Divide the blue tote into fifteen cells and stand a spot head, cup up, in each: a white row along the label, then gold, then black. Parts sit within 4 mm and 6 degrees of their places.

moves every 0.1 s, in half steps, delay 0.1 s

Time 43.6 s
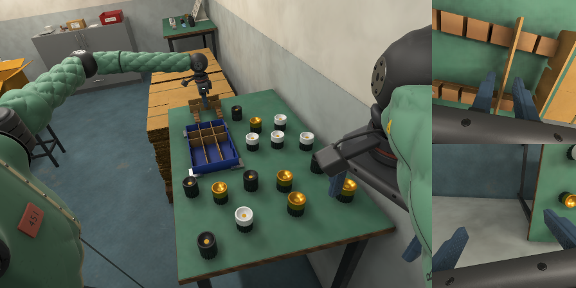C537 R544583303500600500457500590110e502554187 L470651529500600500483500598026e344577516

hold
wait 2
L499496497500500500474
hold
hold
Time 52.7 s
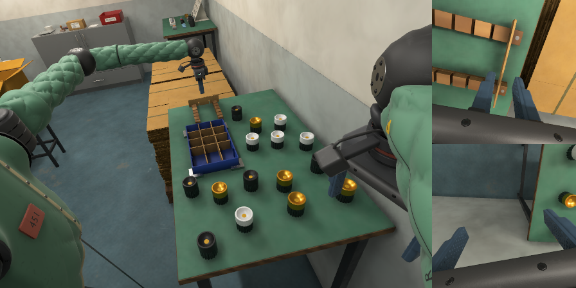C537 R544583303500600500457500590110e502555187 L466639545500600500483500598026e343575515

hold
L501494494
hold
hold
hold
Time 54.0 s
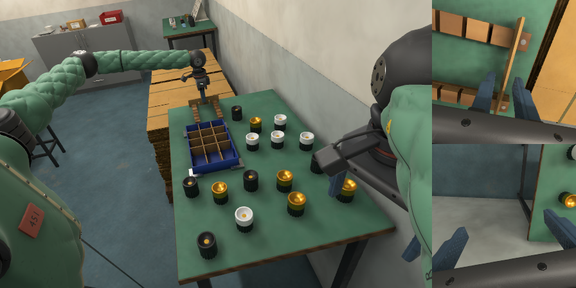C537 R544583303500600500457500590110e502554187 L467652545500600499482500598026e345577516

hold
hold
L499496497500500500474
hold
hold
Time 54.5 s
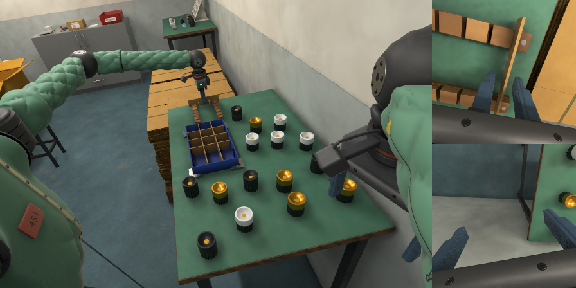C537 R544583303500600500457500590110e502554187 L467652545500600499482501598021e345578516

hold
L499492497
L499476497
L500454496
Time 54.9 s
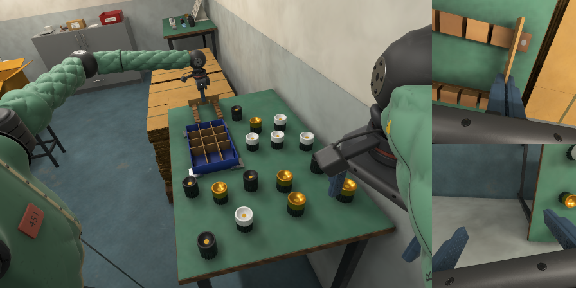C537 R544583303500600500457500590110e502554187 L467652545500600499482501598002e345578516

L500430480
L503414458e509474499
L506426431501500503500
L511448409
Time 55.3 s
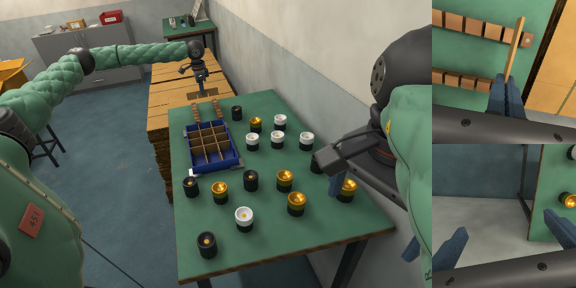C537 R544583303500600500457500590110e502554187 L468638539500600500482500598002e343574515

L512472394498500504500
L512484390498500506500
L511492387498500506500e530494500
L510496389498500504500e535494500
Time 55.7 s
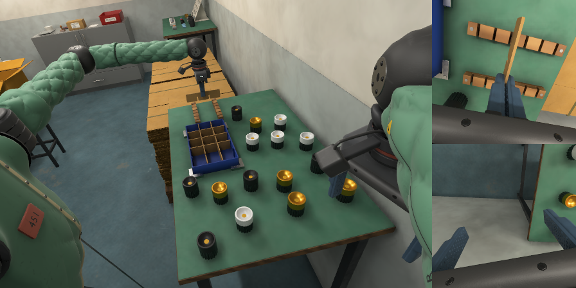C537 R544583303500600500457500590110e502554187 L470633518497600500482499598002e344572515

L511496387498500504500e539494499
L511498387498500506500e548500499
L512496390498500506500e551496498
L512498390e554498497
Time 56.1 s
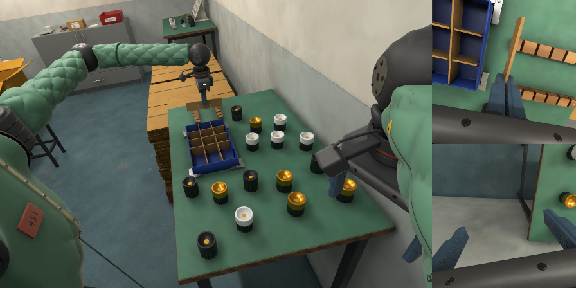C537 R544583303500600500457500590110e502554187 L473632495494600499482500598002e350571515

L510496389498500504500e556498496
L511496387498500506500e563494494
L511498392498500506500
L510498389
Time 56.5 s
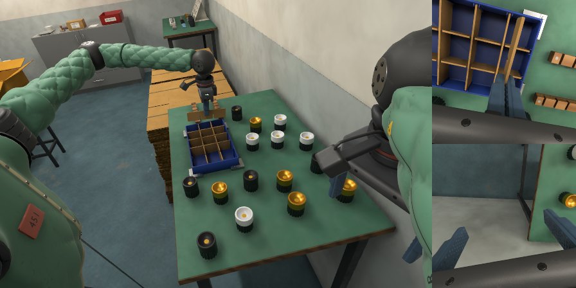C537 R544583303500600500457500590110e502555187 L475632472491600498482500598002e359570515

L509498391498500504500
L509498391498500504500e575496486
L511498392498500506500e587494480
L510500395e583498479
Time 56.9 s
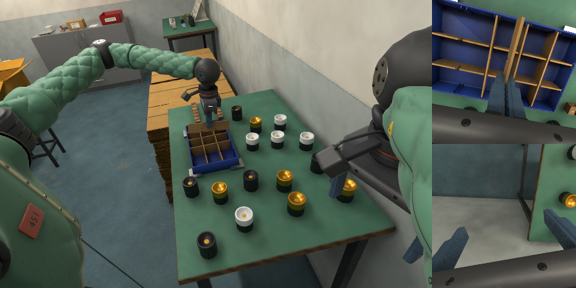C537 R544583303500600500457500590110e502554187 L478632447487599498482500598002e376568512

L508506410e571506480
L506510429e560508482
L504514456e540508489
L500514478500500500500
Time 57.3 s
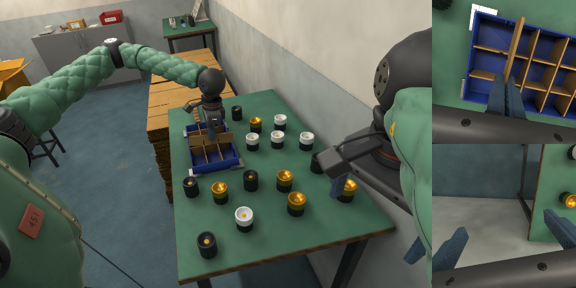C537 R544583303500600500457500590110e502554187 L480634432486599498483500598002e386568509

L498510495
hold
hold
hold
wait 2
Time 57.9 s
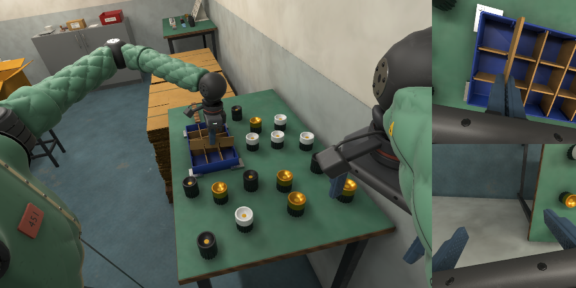C537 R544583303500600500457500590110e502554187 L480636430486599498482500598002e388569508

L496498505
L494500504
hold
L497498501
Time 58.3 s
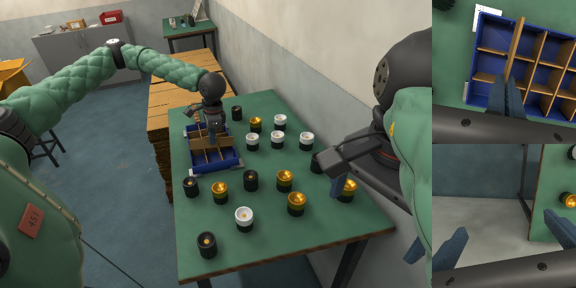C537 R544583303500600500457500590110e502554187 L480637431486599498482500598002e388569509

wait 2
L497506501
L497516501
L496524500
L496524500
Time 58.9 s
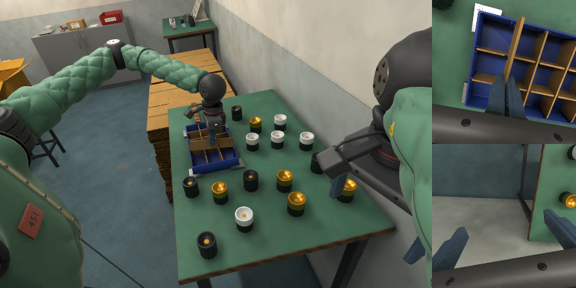C537 R544583303500600500457500590110e502554187 L480638431486599498482500598002e388570509

L498520499500500496500
L500516500500500489500
L499516502502500486500
L496518500502500486500
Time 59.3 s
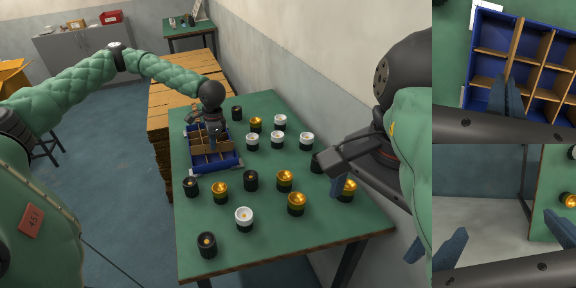C537 R544583303500600500457500590110e502554187 L480643431489599498482500598002e387573509

L494528499503500488500
L494536499502500490500
L496536500501500494500e503516499
L497526501500500496500
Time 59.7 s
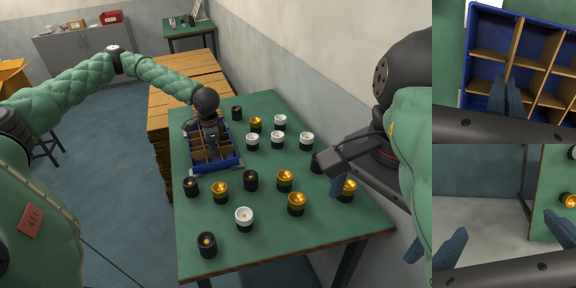C537 R544583303500600500457500590110e502554187 L479649430498600500483500598002e384576510

L497514501
L497506501
hold
hold
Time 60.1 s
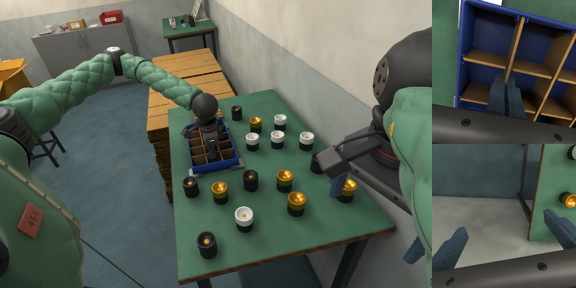C537 R544583303500600500457500590110e502554187 L479653431500600500483500598002e383577510

L497500501500500500540
L497500501500500500540
L497500501500500500540
L497500501500500500540
L498498499500500500539
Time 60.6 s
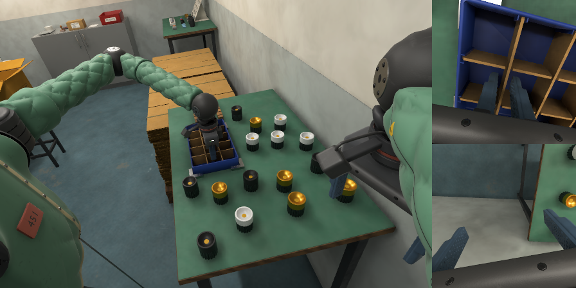C537 R544583303500600500457500590110e502554187 L479654431500600500482500598029e383577510

L498496499
hold
L497482501
L497460501
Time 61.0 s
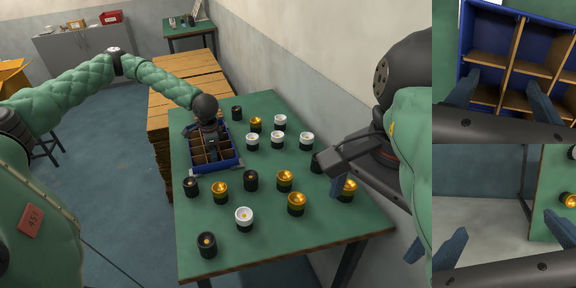C537 R544583303500600500457500590110e502554187 L479654430499600500483500598068e384577510

L506430502
L516408504500496500500e513462495
L544420510500484500500e533464488
L574452516500472500500e556482480
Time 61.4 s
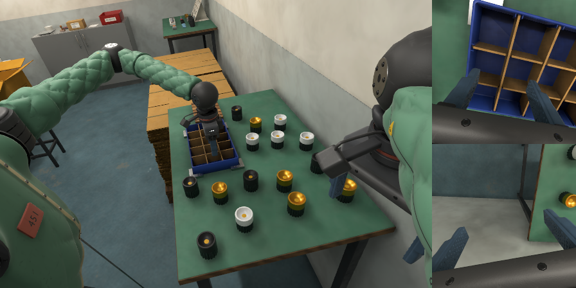C537 R544583303500600500457500590110e502554187 L481641431500600500481500598068e383572510

L595478521500464500500e568494477
L601494523500462500500e572502474
L600498525501460498500e573502470
L598498524501460498500e578506466
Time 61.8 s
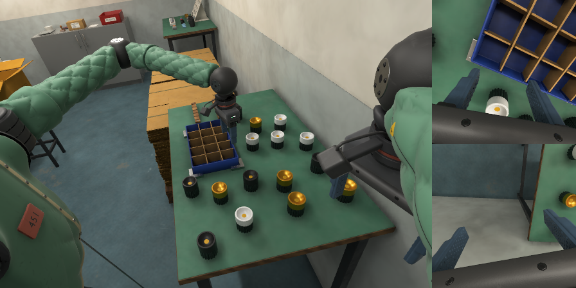C537 R544583303500600500457500590110e502554187 L499635435499600499459500591068e395568506

L599496523501460498500e576508465
L599498523501460498500e577506461
L599500523501460498500e579508458
L598500524501462498500e578510455
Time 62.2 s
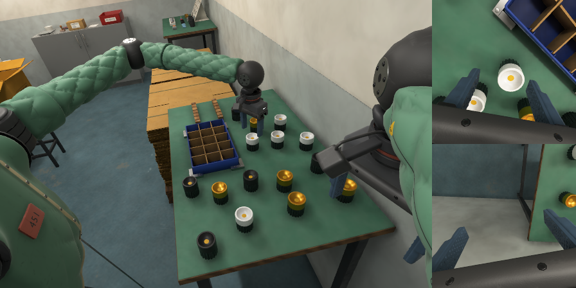C537 R544583303500600500457500590110e502554187 L521635440499600499435500576068e409568499

L589502521501468498500e573512455
L576510519501478498500e566514456
L551516513501488498500
L527520509
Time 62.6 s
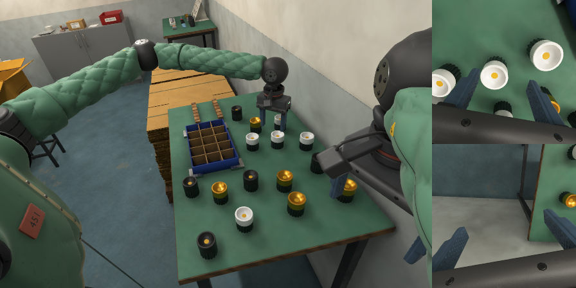C537 R544583303500600500457500590110e502554187 L540636444499600499419500559068e422569491

L507512503
hold
L497498501
hold
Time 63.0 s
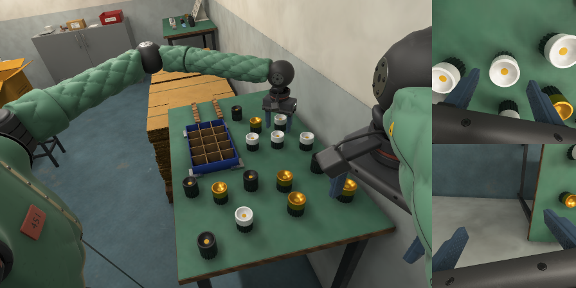C537 R544583303500600500457500590110e502555187 L543639445500600500418500557068e425571490

hold
L497508501
L497520501
L497530503
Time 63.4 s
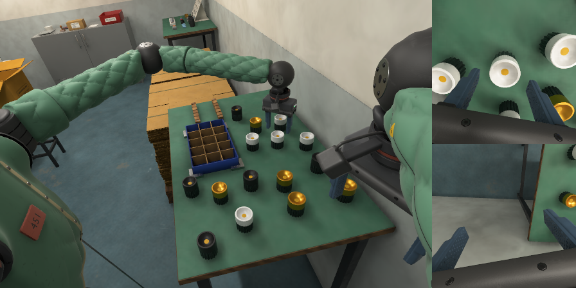C537 R544583303500600500457500590110e502555187 L544640445500600500418500557068e425571490

L497534503
L497530501
L497520501
L497510501
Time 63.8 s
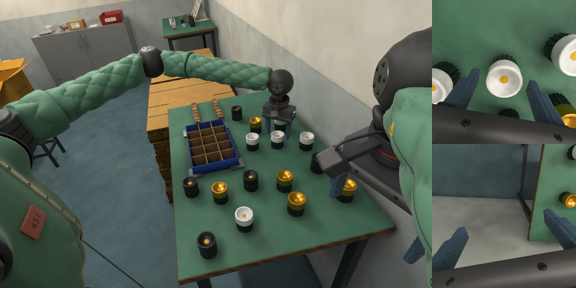C537 R544583303500600500457500590110e502555187 L544647445500600500418500557068e425575490

hold
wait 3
L498498499500500500460
L496498498500500500460
L496496500500500500460
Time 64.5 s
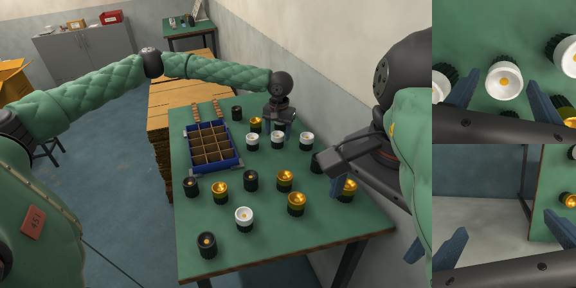C537 R544583303500600500457500590110e502555187 L544648445500600500418500557068e425576490

L497496501500500500460
L497496501500500500490
L497496501500500500490
L497490501501500498490
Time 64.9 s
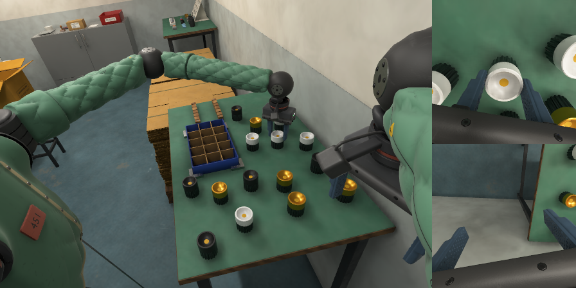C537 R544583303500600500457500590110e502555187 L543648445500600500418500557049e425576490

L497472501e509492493
Re507492509 L492448503500500500500e506478496
L477422508e495466502
L457418514
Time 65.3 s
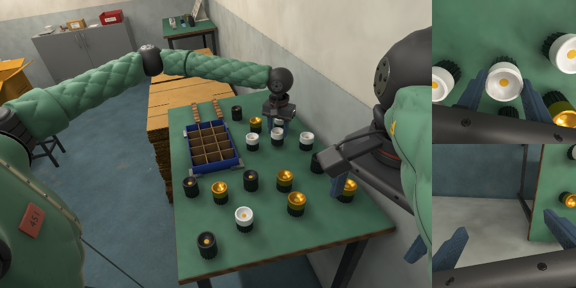C537 R544583303500600500457500590110e501553187 L543643445500600500418500557049e424572490

L433426524
L412448532
L398474539
L396488540e418502544
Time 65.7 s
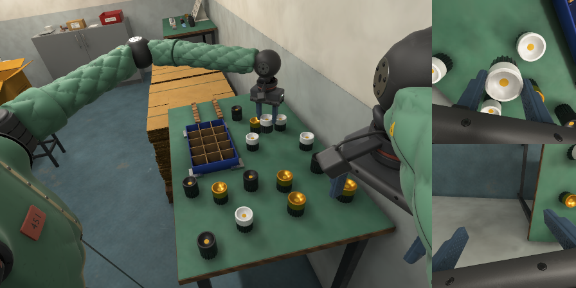C537 R544583303500600500457500590110e501554187 L531630449500600500418500557049e413567497

Re509502508 L395496538e416500540
L395496538e413502537
L395500538e412508532
L394498540
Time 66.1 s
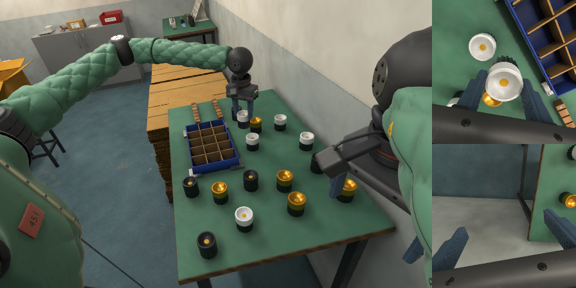C537 R544583303500600500457500590110e502555187 L510628457501600500418500557049e392566507

L395498538
L395498538
L392498539
L394498540e398508515
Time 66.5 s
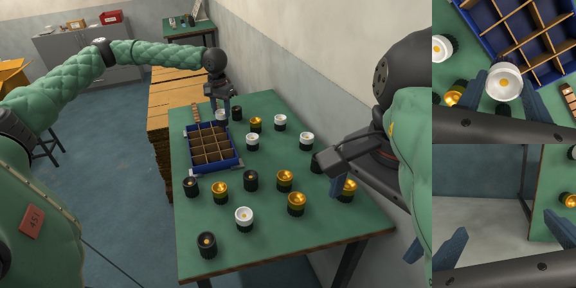C537 R544583303500600500457500590110e502555187 L488628465500600500418500557049e370568513

L399498538e402506511
L405498534e408510507
L418500528e425514503
L436504523e444508500
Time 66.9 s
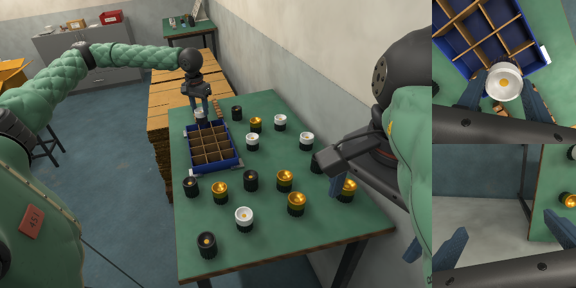C537 R544583303500600500457500590110e502555187 L467628473501600500418500557049e347569515

L459506515e468506499
L475506507
hold
L496500498
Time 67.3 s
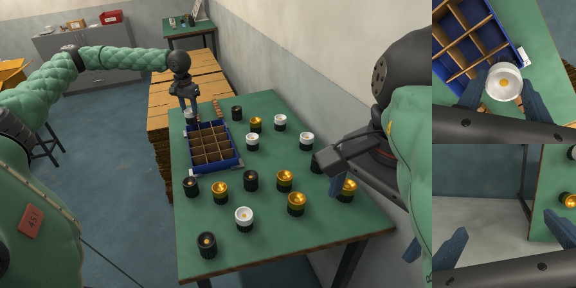C537 R544583303500600500457500590110e502555187 L457630477500600500418500557049e337571515

hold
hold
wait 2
L501496498
L502496496
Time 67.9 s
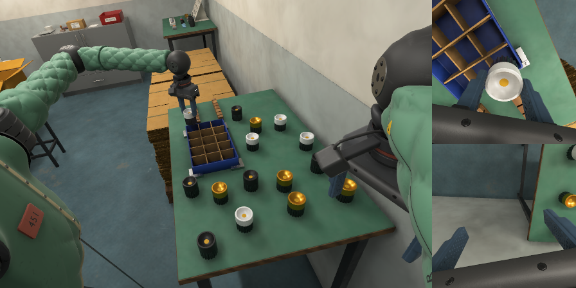C537 R544583303500600500457500590110e502555187 L457630477500600500418500557049e336571515

hold
hold
hold
L496514498
L496532498
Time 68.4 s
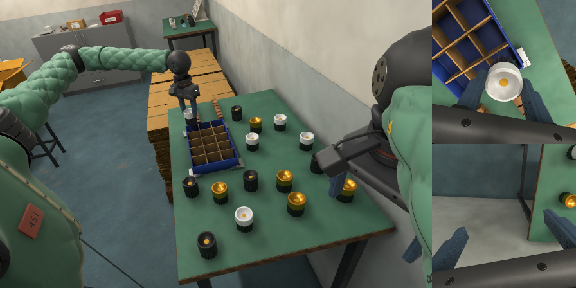C537 R544583303500600500457500590110e502555187 L457630476500600500418500557049e337571515

L496542498
L498542499
L498546499
L498544499
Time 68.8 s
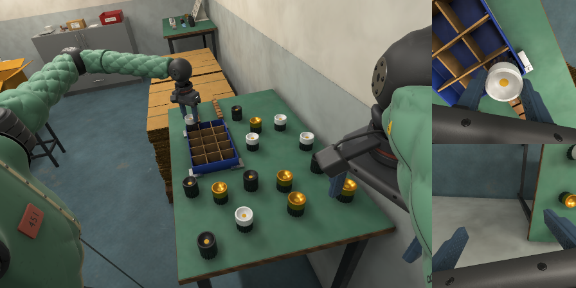C537 R544583303500600500457500590110e502555187 L457639476500600500418500557049e337574515

L498538499
L498524499
L498512499
hold
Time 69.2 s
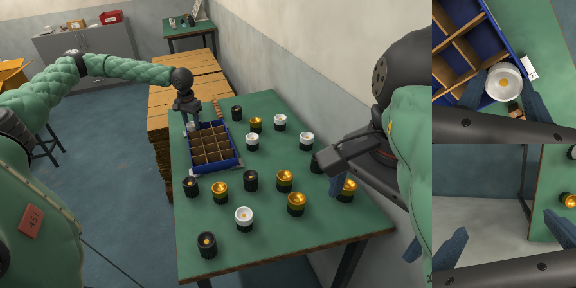C537 R544583303500600500457500590110e502555187 L457647476500600500418500557049e338576515

hold
L499498497500500500519
hold
hold
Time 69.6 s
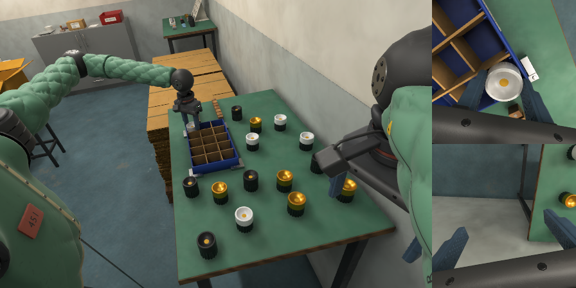C537 R544583303500600500457500590110e502555187 L457648476500600500418500557050e338576515

L498498499
hold
hold
L498486499
L498466499e506486501
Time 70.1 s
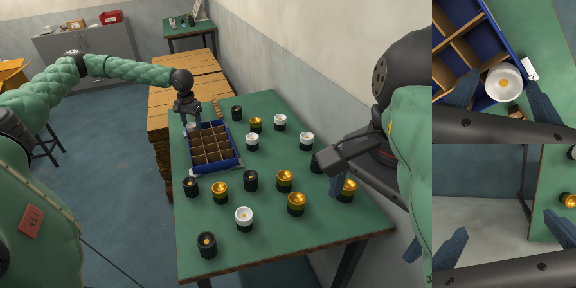C537 R544583303500600500457500590110e502555187 L457648476500600500418500557068e338576515

L501438498e511480500
L507410499e515474500
L529412497
L564434497
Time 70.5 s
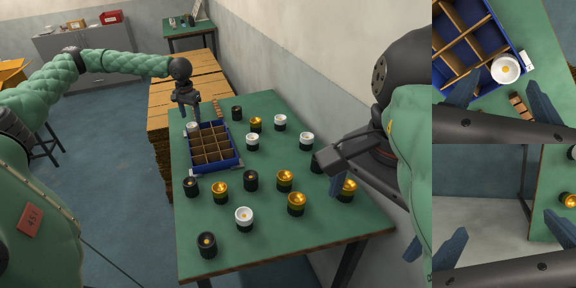C537 R544583303500600500457500590110e502554187 L458634476500600500418500557068e338572515

L595462497
L607486498e615484495
L608496496
L606496495
